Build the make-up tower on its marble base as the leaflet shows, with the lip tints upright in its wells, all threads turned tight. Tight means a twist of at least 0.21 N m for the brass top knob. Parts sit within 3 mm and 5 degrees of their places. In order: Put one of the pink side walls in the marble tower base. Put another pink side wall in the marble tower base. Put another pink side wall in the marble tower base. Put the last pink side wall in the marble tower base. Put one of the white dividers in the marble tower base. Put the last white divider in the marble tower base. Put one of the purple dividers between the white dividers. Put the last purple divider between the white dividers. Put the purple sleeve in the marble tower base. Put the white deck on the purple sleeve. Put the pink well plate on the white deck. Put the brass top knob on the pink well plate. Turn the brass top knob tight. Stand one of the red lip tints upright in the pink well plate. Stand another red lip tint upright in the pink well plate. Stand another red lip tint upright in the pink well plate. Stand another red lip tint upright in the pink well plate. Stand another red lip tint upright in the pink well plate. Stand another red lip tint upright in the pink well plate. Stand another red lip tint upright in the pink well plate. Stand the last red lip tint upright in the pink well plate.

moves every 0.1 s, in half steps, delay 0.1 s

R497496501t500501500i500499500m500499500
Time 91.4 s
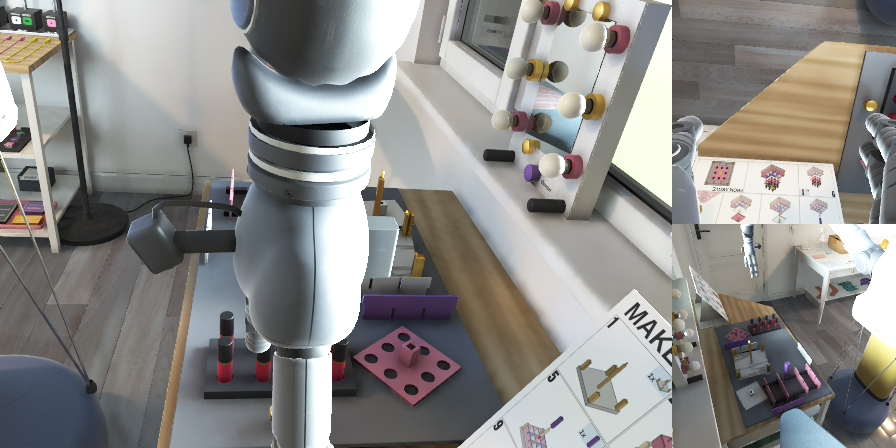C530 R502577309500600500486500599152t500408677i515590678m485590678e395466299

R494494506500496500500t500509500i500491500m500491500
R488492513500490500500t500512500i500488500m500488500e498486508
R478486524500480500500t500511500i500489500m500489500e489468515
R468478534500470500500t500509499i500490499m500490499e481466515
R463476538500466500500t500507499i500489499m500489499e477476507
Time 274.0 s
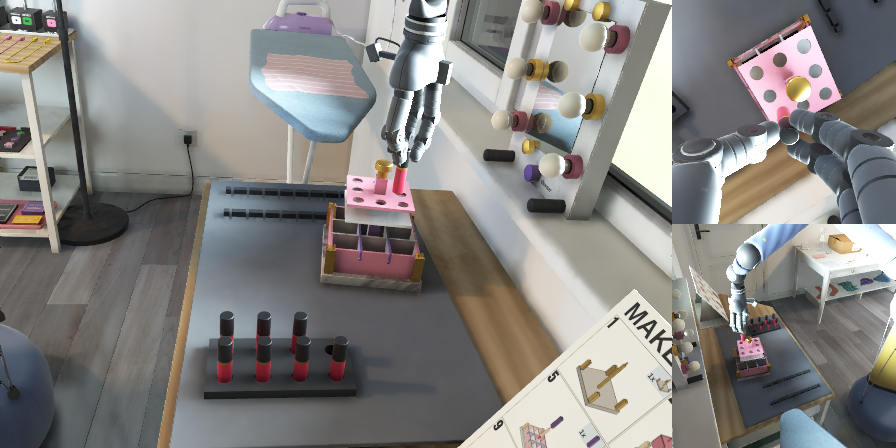C530 R541585459502600507552493585006t500486676i515514678m485514677e436460422

R502516513
hold
R496496499503500499500
hold
hold
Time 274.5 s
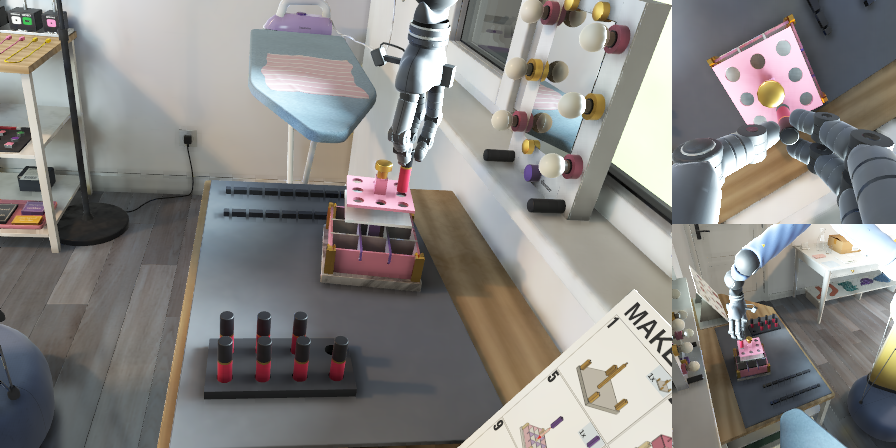C530 R542588462503600508551492586006t500486676i515514678m485514677e437462422

R496500501
R496502501
R496504499
R496508499
R496516499
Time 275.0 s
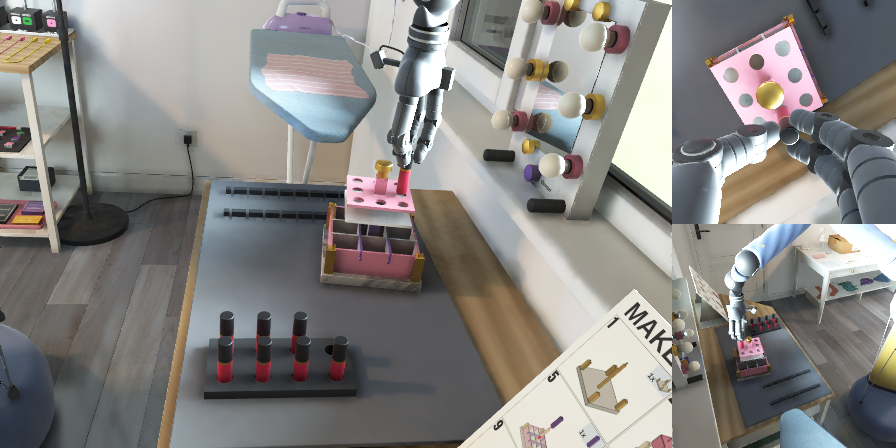C530 R542590462502600508551492586006t500486676i515514678m485514677e438463422

R496522499
R496524499
R496520501
R496514501
R496506501
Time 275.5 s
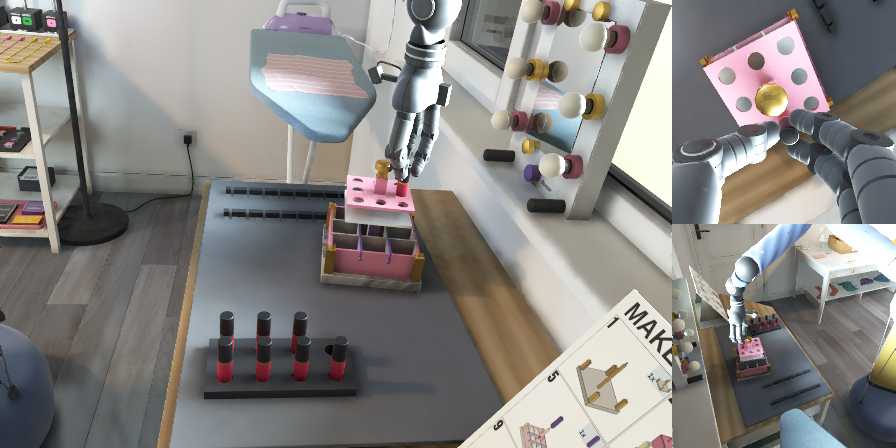C530 R542596462502600508551492586006t500486676i515514678m485514677e439466421

hold
R498496499
hold
Ri500493497m500496499
Rt500505498i500494497m500497499
Rt500502499i500498499m500499499
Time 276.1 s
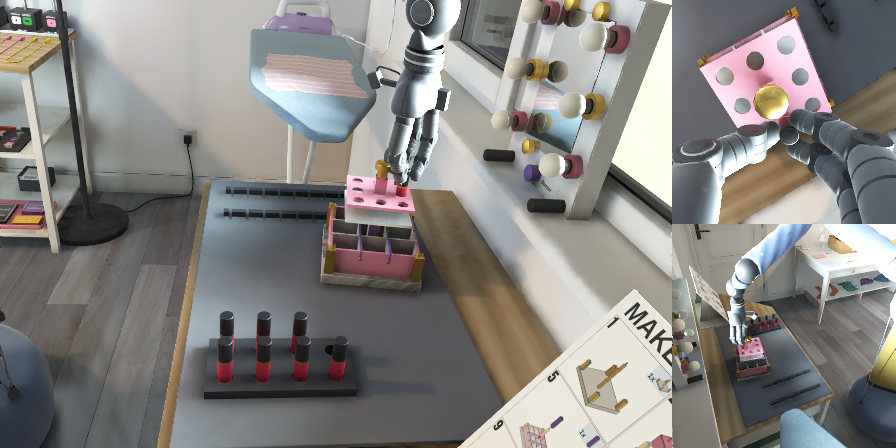C530 R542597462502600508551492586006t500485676i515514678m485514678e439467421

Rt500499500i500501500m500501500
Rt500498500i500502500m500502500
Rt500497500i500504500m500504500
Rt500497500
hold
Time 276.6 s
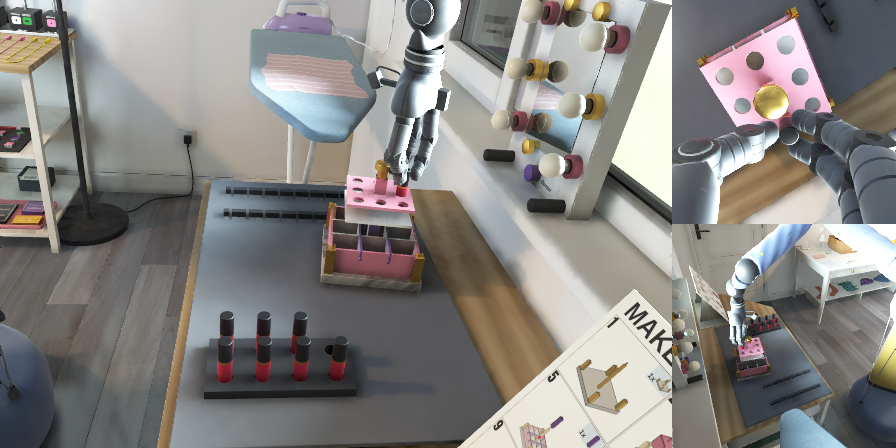C530 R542597462503600508551492586013t500482677i515518678m485517677e439467421

Rm500501500
R496492501t500499500
R496476499
R494458494501496498500e494484506
R483444476501486498500e481470500
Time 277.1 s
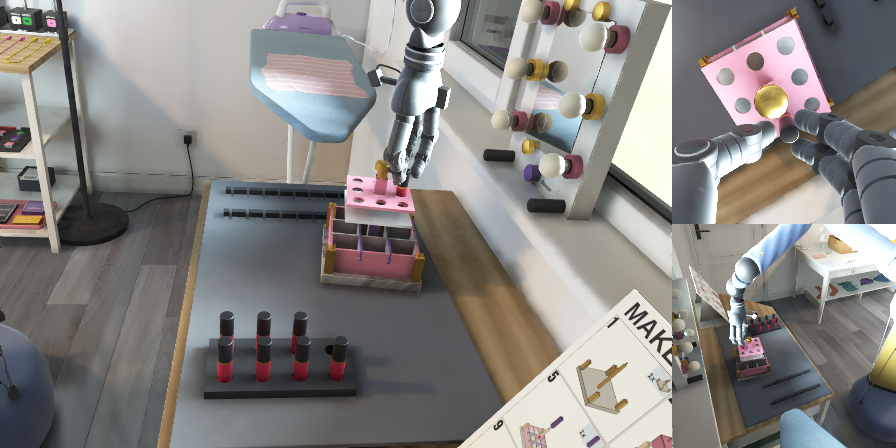C530 R542594462503600508550492586015t500481677i515519678m485518677e438464420

R468444454500476500500t500495500i500504500m500504501e473464493
R462472440498470499500
R462504435498466499500t500496500i500503500
R460528433497464501500m500502500
R461532431498462499500
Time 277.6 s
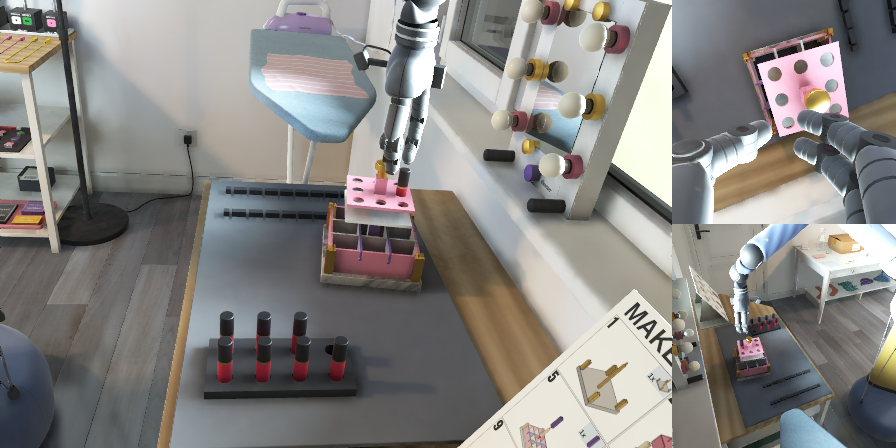C530 R534588449502600508527492596023t500476677i515522678m485522678e429456415

R459532432498464499500
R457530432498464499500
R458530434498464499500e492498491
R458530434498464499500e495498494
R459532432498464499500e496502492
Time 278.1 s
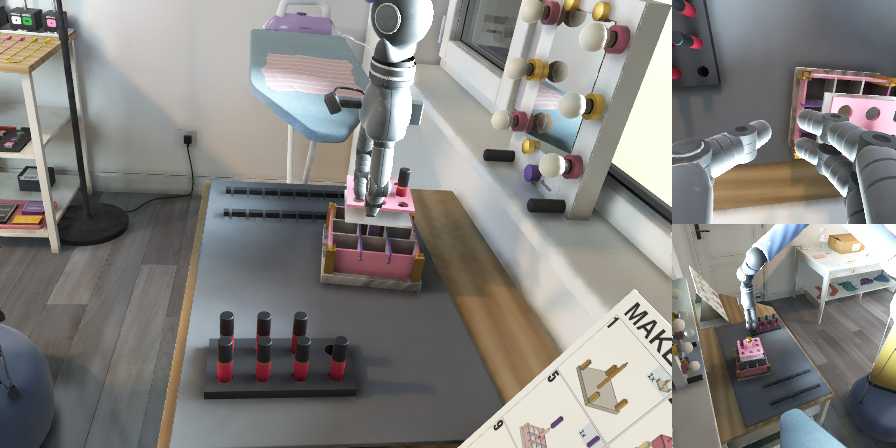C530 R523599428499600507489493599024t500476677i515522678m485522678e423453410

R460534433500464500500e499506491
R460534433500464500500
R460530433498464499500
R459530432498464499500
R459530432500464500500
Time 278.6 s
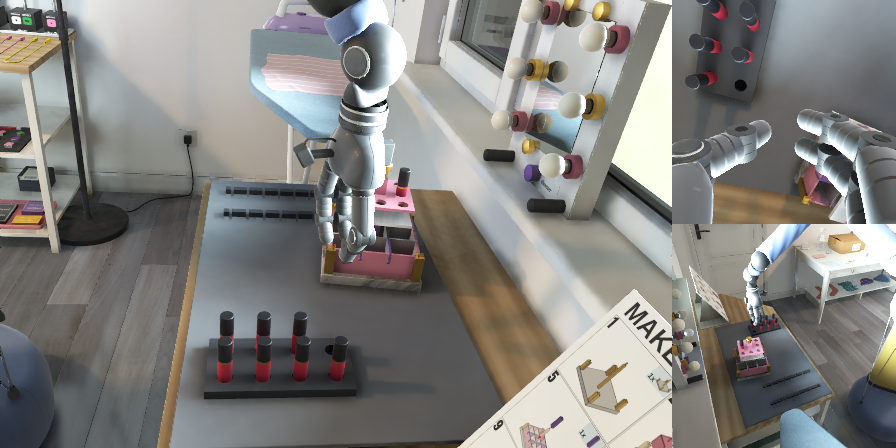C530 R514608412498600506460494591024t500476677i515522678m485522678e421452407

R459532432500464500500
R461532437501466498500
R471532453500474500500
R480528471500486500500
R490516486498494499500
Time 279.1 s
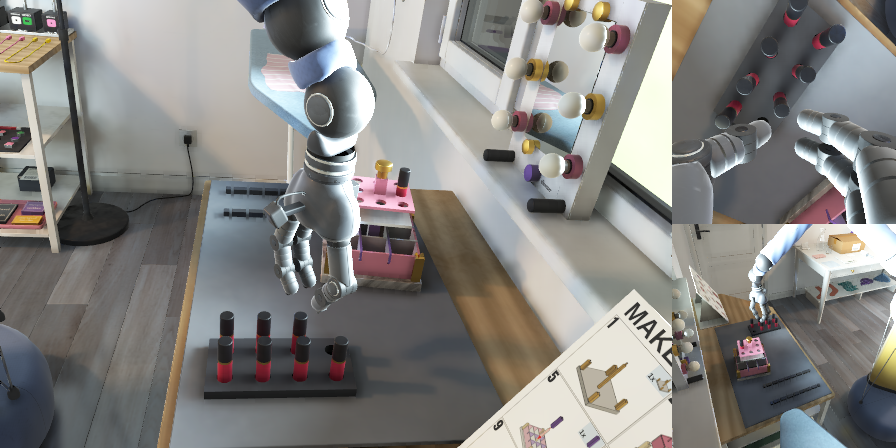C530 R505617397496600506436493576024t500476677i515522678m485522678e421454405

hold
R497496501
hold
R498500499
R498512499
